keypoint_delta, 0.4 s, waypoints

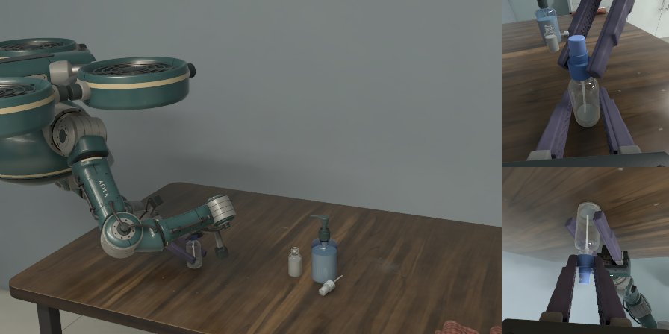R -160 700 1586, -34 57 74, -91 0 -42, 22. L -156 757 1586, 79 34 -52, -55 0 -84, 34. Camera 1539, -1 31 95, 100 2 0

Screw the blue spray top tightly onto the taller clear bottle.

R499502499514501507488501495 L499501500506500507495500490
